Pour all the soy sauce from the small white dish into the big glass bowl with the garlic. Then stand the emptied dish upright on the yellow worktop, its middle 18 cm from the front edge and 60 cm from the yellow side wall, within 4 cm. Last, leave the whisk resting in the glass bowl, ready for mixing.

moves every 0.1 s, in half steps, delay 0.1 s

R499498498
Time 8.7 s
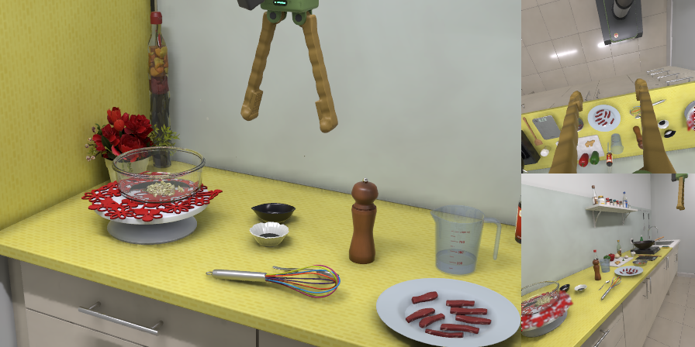C519 R510574510500600500412500548096e388499432

R499502507498504501500
R497512523498508501500
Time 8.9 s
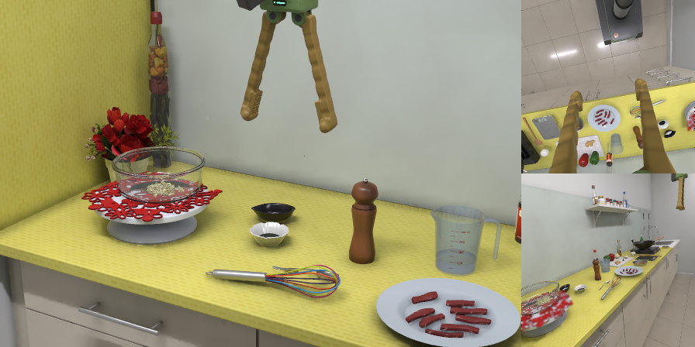C519 R510574511499600500413500549096e388499432

R496524548495516502500
R495534566493522503500
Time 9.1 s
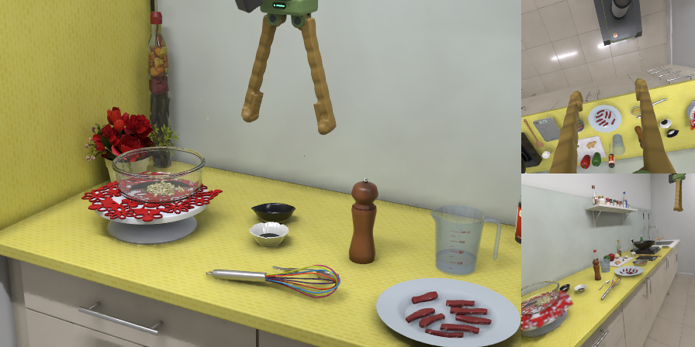C519 R510576514499600499415500552096e390498433

R497542585492528506500
R494546593493530508500
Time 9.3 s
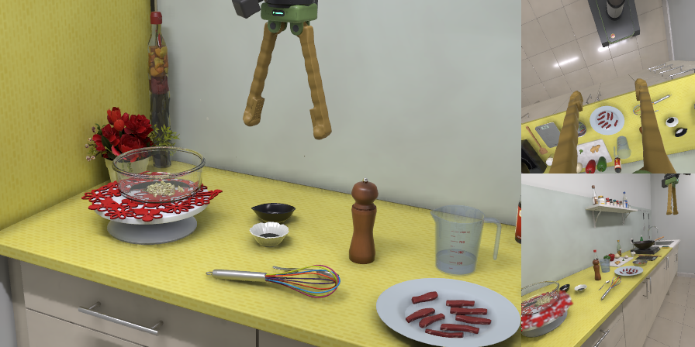C519 R509581523497600495420501560096e396497435

R493548596493532510500
R491548596493532510500
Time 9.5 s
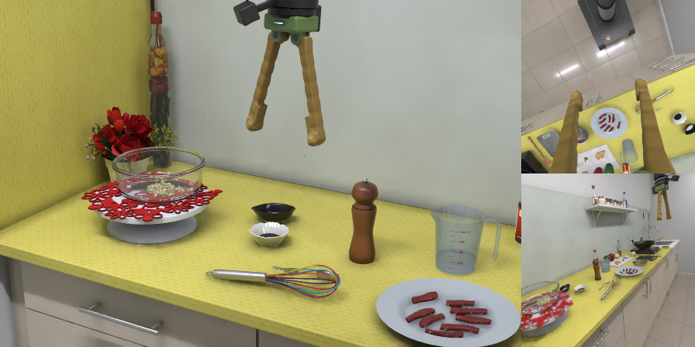C519 R509586533494599492427501569096e404497441

R491546596493532510500
R493546596494532511500
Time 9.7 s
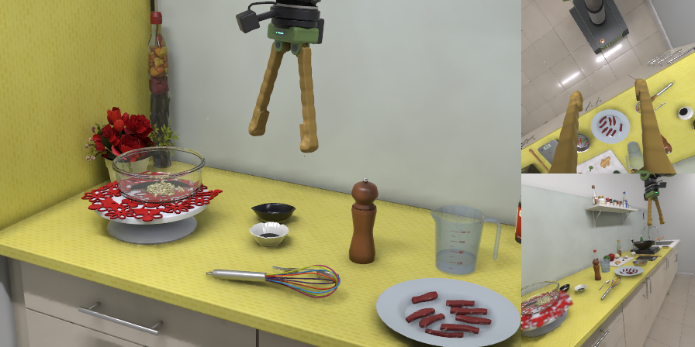C519 R508591544489599490436501577096e412497448

R493548596496532511500
R493548596496532511500
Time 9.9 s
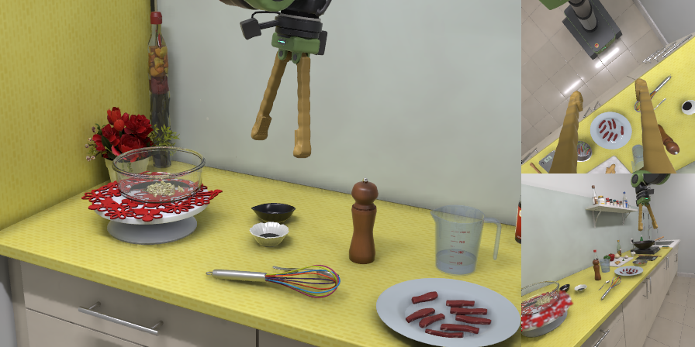C519 R508597554484598488446501584096e420498457

R491546596497532512500
R494546597497532512500
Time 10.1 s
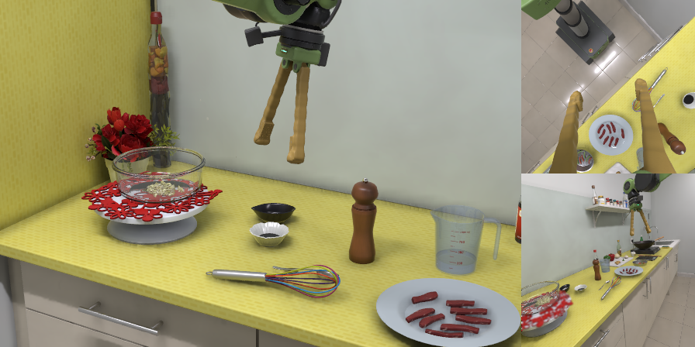C519 R507602565479597488457501590096e427500465

R494548597499532512500
R492548598499532512500
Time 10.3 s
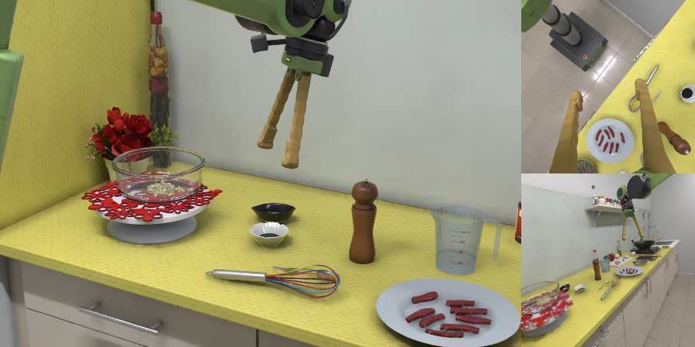C519 R506607576473596489467501595096e433503474

R492546598500532513500
R492546598501534513500
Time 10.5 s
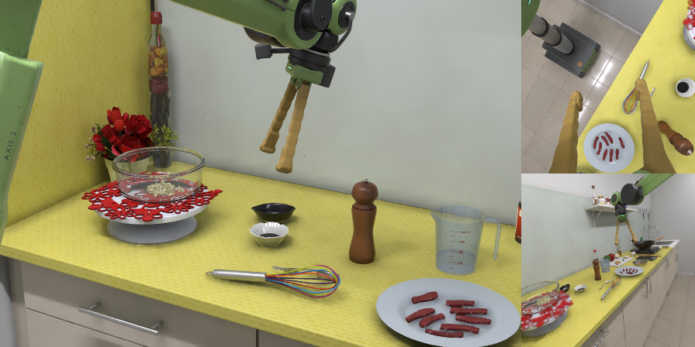C519 R506613587468594492479501598096e439507482

R492546598501534513500
R493546596501532513500
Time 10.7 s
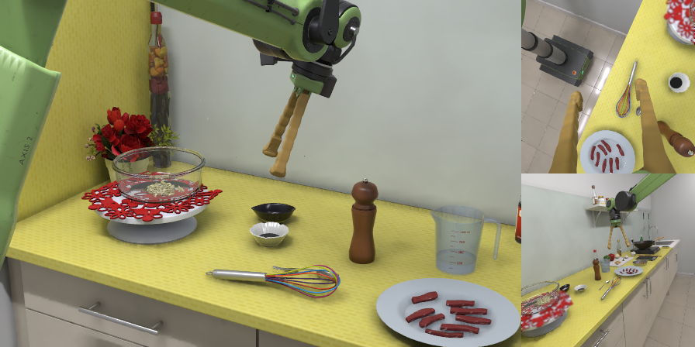C519 R505618598463593496491501600096e444512490

R495548599503532512500
R494548597503532512500
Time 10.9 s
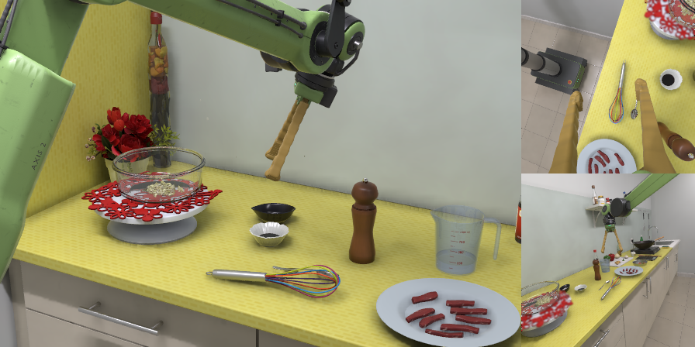C519 R505624608458591500503501600096e448517497

R496550597503532512500
R498554596505532511500
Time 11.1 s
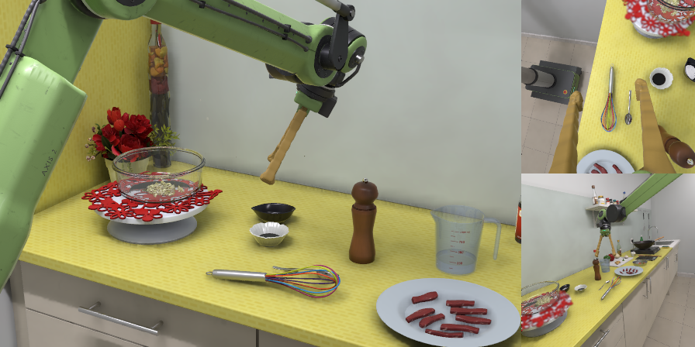C519 R504629619454589506515501599096e452522504

R499556593507532510500
R499558589507532510500
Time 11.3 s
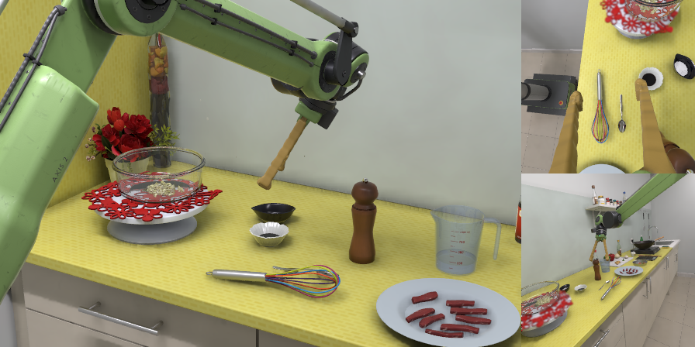C519 R504635630452587512526501597096e455528510

R503564589507532510500
R504568586507530510500
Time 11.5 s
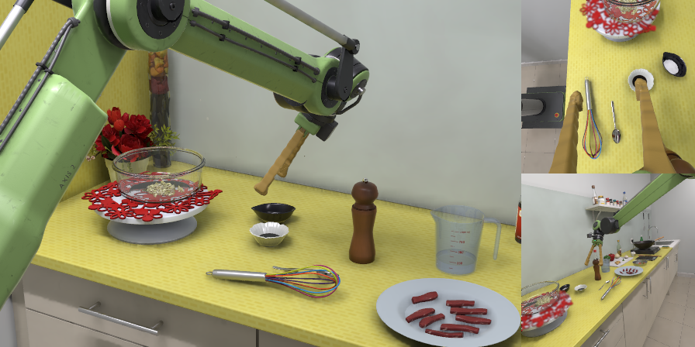C519 R504642640450585519537501593096e458534515

R507570578506528508500
R509570573508526507500
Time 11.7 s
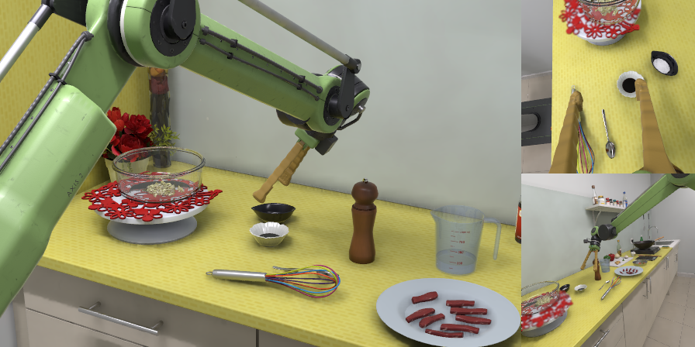C519 R504650649449582526547501588096e461540521

R507560558507522506500
R506544541506516504500
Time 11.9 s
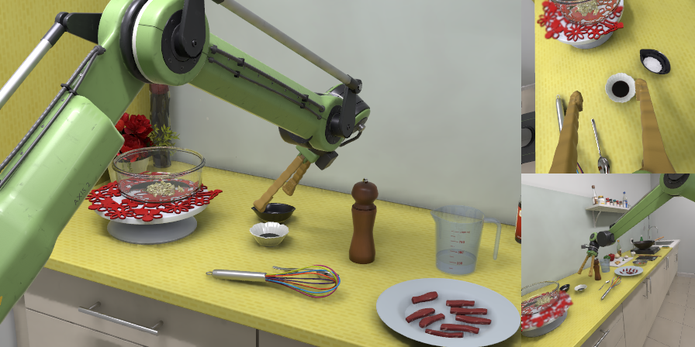C519 R506658656449580532555501584096e464547526

R505526524503510501500
R502508508
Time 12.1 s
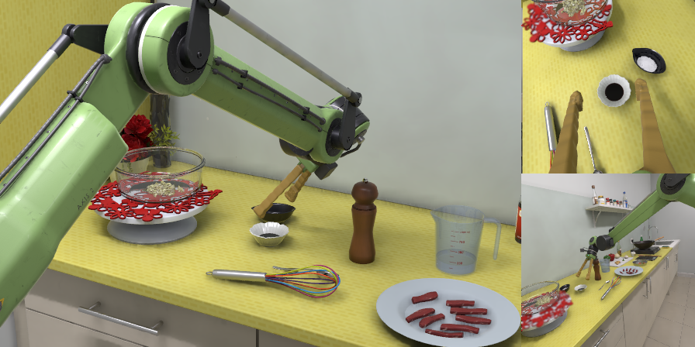C519 R506663661450579536559501581096e465551528

R499498498502502499500
hold
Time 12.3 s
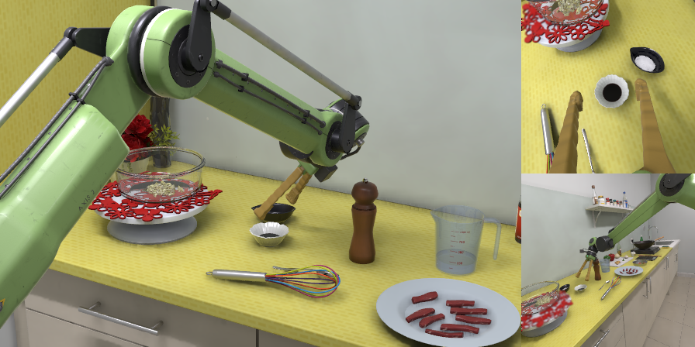C519 R506663661451579536560500580096e465552529

hold
R496506502
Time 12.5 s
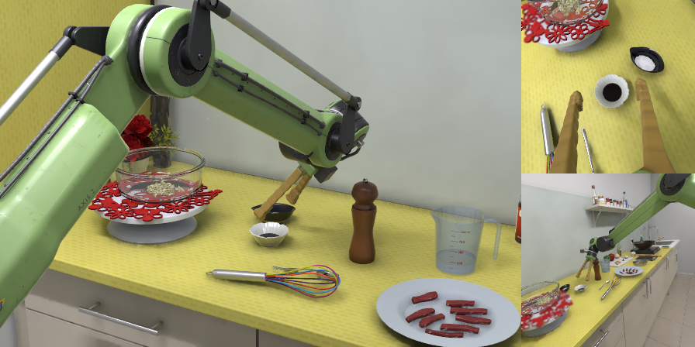C519 R506663661451579537560500580096e465552529

R492520506
R490536511
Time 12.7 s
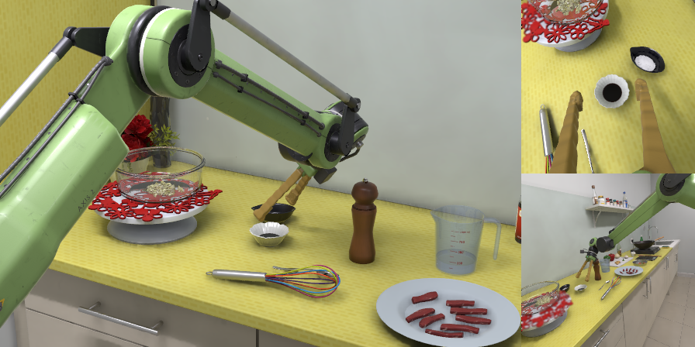C519 R506665661451579537560500580096e465552529

R489546514
R488550512
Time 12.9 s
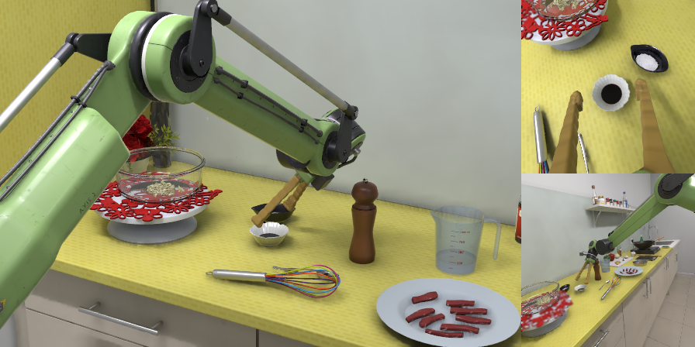C519 R505669663451579537560500580096e466554531

R489548509
R490540507
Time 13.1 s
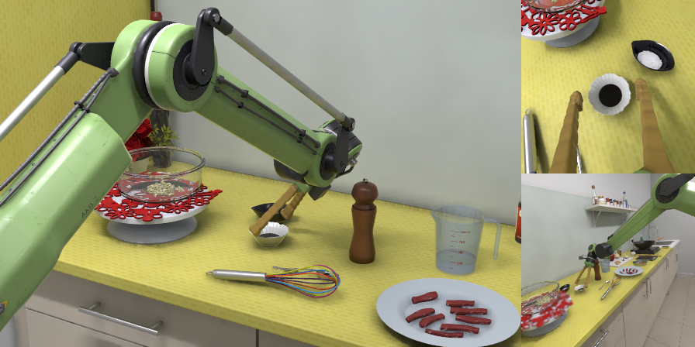C519 R503675664451579537560500580096e466558533

R493530503
R495516502
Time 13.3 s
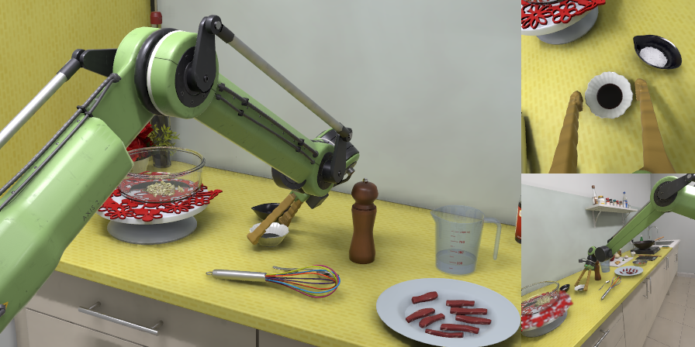C519 R503679665451579537560500580096e466560534

R497504499
hold
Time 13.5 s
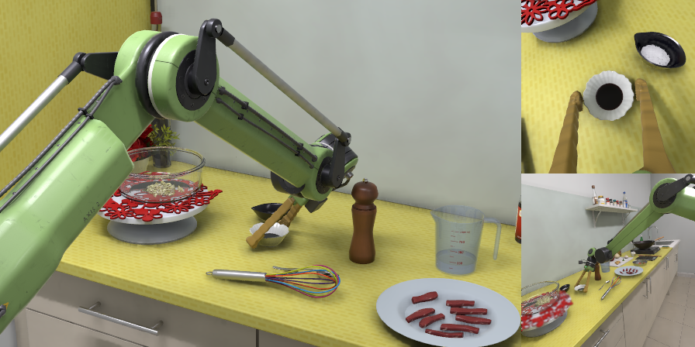C519 R502681665451579537560500580096e466562535

R499496498500500500470
hold
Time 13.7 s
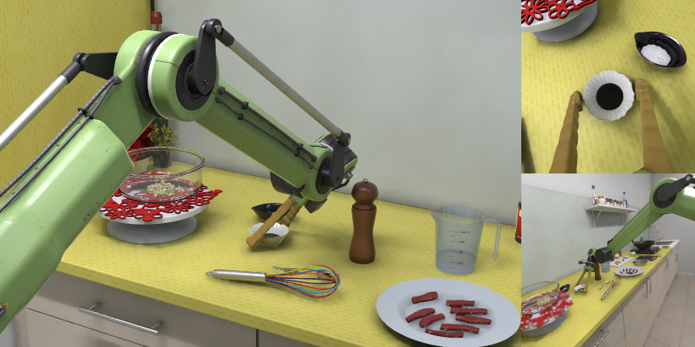C519 R502681665451579537560500580096e466562535

R500498500
hold
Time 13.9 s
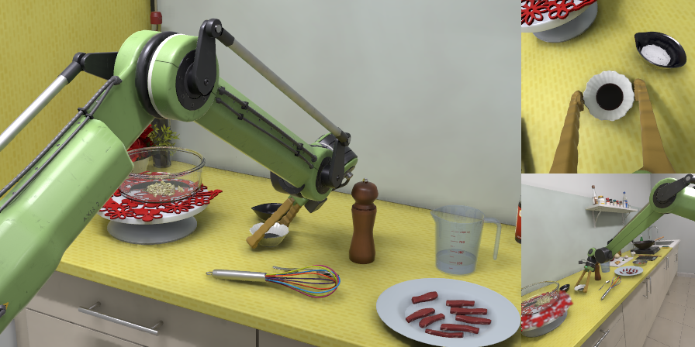C519 R502681665451579537560500580089e466562535

hold
hold
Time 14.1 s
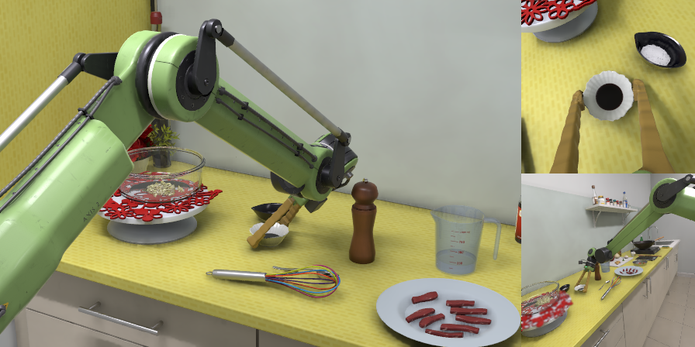C519 R502681665451579537560500580087e466562535

hold
hold
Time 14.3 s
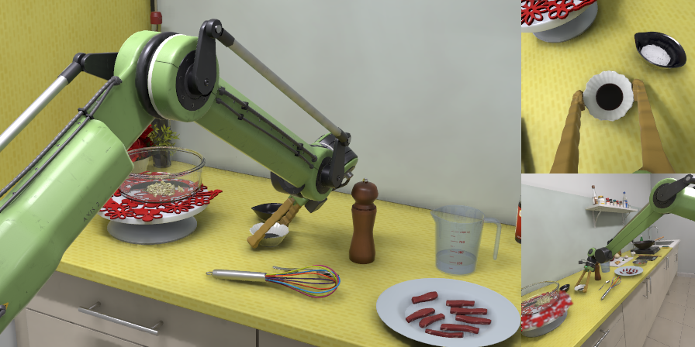C519 R502681665451579537560500580087e466562535

R497486499
R496472500500498500500
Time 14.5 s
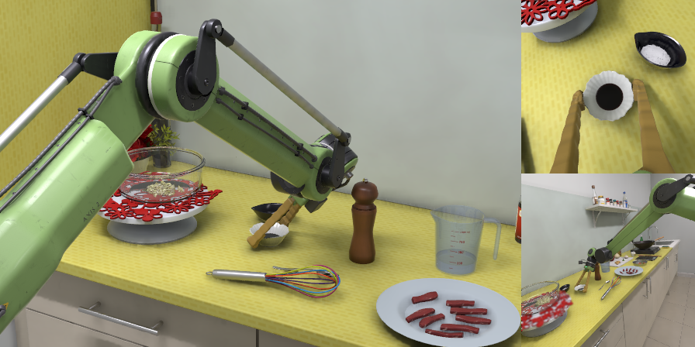C519 R502681665451579537560500580087e466562535

R494452501
R492436502500498500500
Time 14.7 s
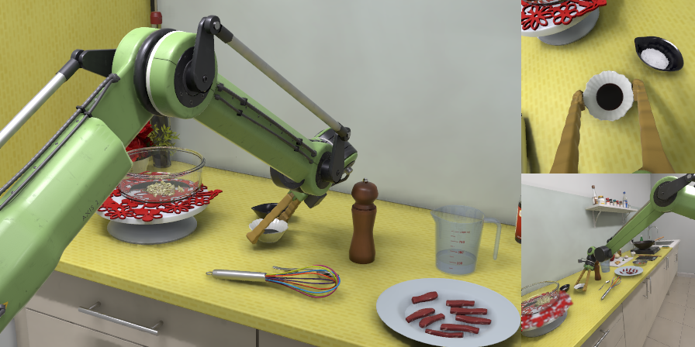C519 R502677665450579536559500580087e466561535

R488418503500496500500
R485406505
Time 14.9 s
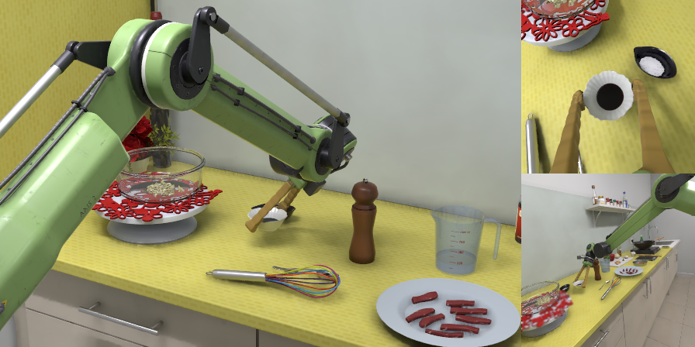C519 R501670666450579536559500581087e465557533

R480402505500496500500
R475402507503494501500
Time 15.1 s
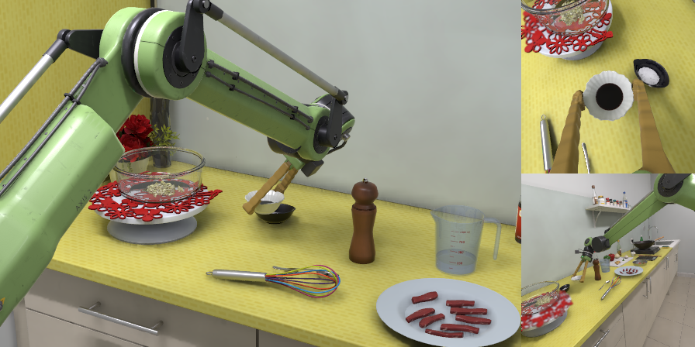C519 R499660667450579535558501582087e462553532

R462408513503494501500
R447420520501494502500
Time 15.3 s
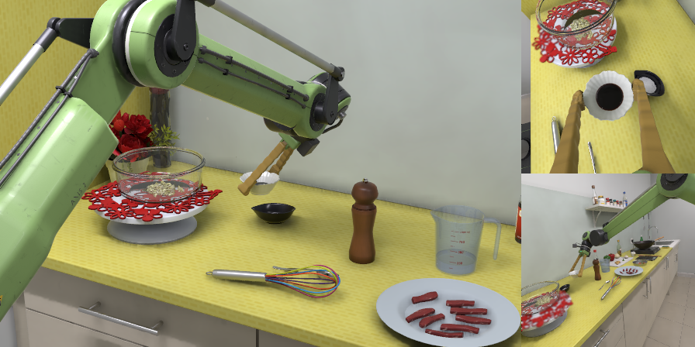C519 R496650668449579534555500583087e460549530

R428440526500492500500
R418460533500492500500
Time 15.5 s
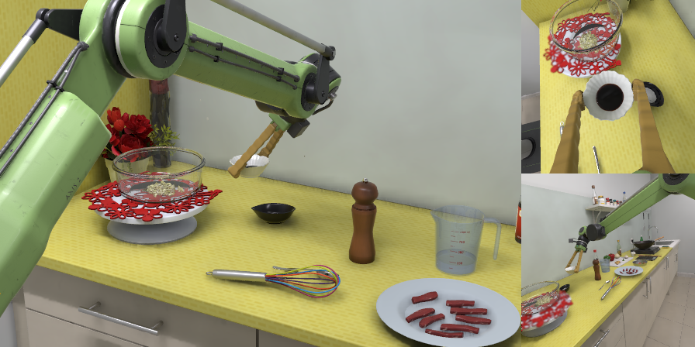C519 R490642670448579532553500585087e457546529

R411478536501494502500
R408490535503494501500
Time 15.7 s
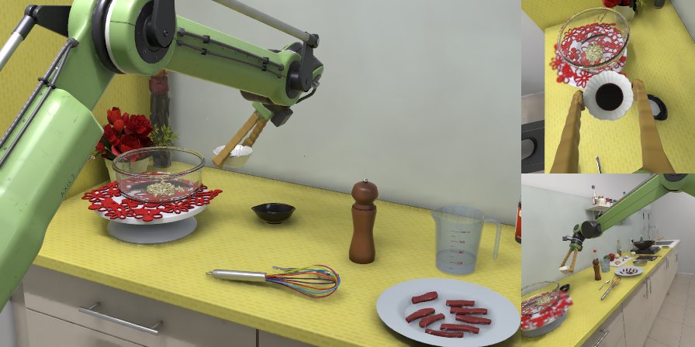C519 R481639674447579531551501586087e453545530

R408498535503494501500
R412498534500494500500
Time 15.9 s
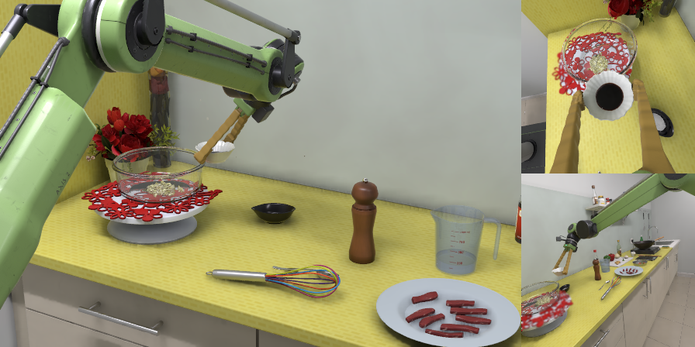C519 R471639678447579530549500587087e449545532

R424500530500496500500
R435500525501496502500
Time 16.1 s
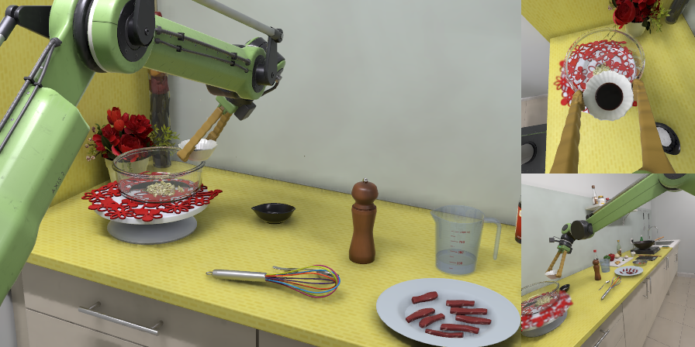C519 R462639682446579528547500588087e445545534

R453498517
R470498511500498500500
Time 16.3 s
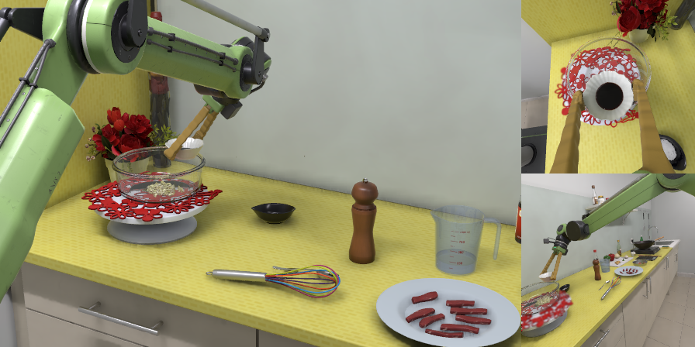C519 R455639685445579528546500589087e442546536

R485496505
R494496501
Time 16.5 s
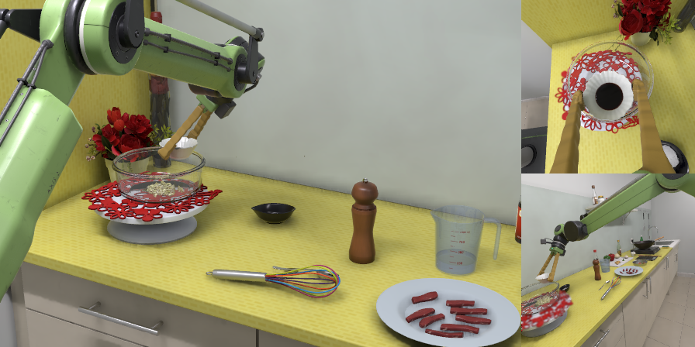C519 R453639686445579527545500589087e441547537

hold
hold
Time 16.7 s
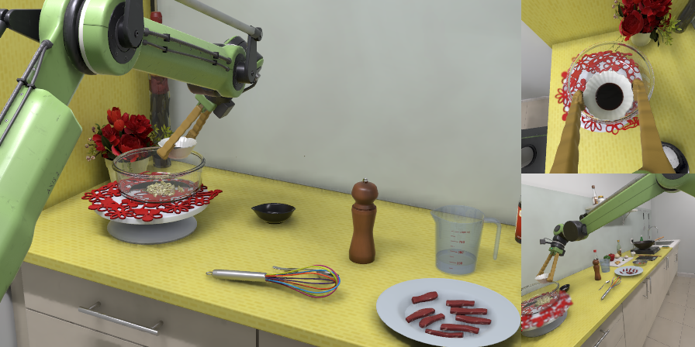C519 R452639686445579527545500589087e441547537

hold
hold
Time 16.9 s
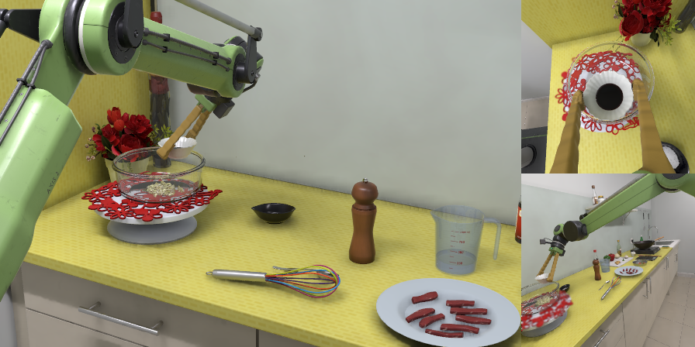C519 R452639686445579527545500589087e441547537

R499494498
hold
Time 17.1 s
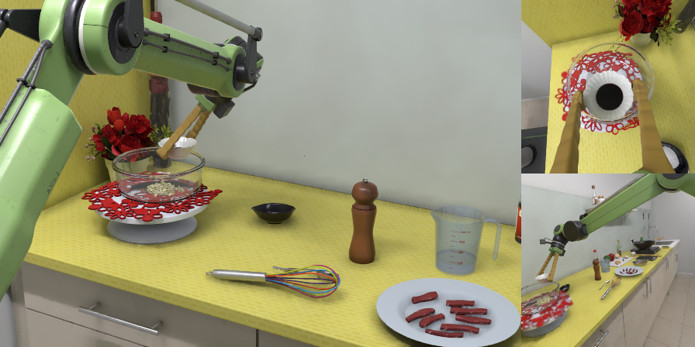C519 R452639686445579527545500589087e441547537

hold
R499496498
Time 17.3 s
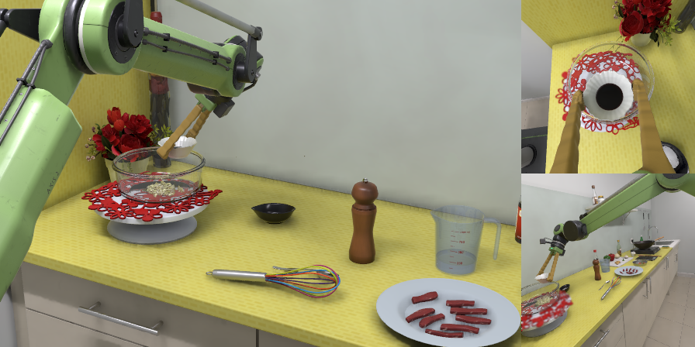C519 R452639686445579527545500589087e441547537

hold
R499498498
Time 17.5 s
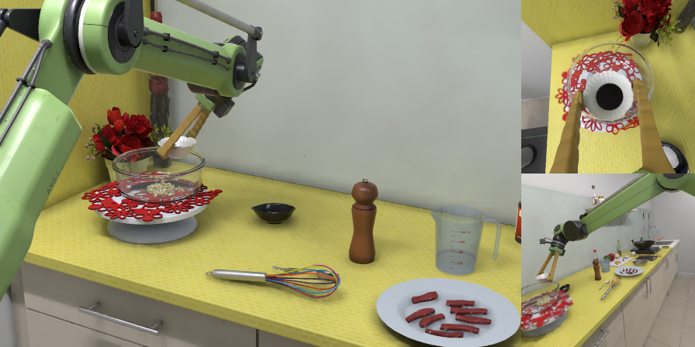C519 R452639686445579527545500589087e441546537

R498504501498498495500
R497512503494494487500
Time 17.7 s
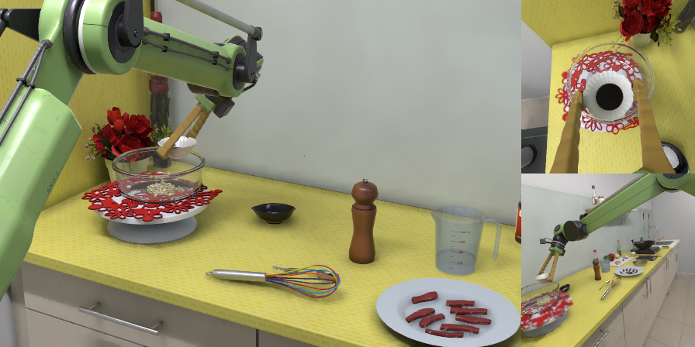C519 R452639686445579527545500589087e441546537

R497518503492492477500
R497522503489490472500
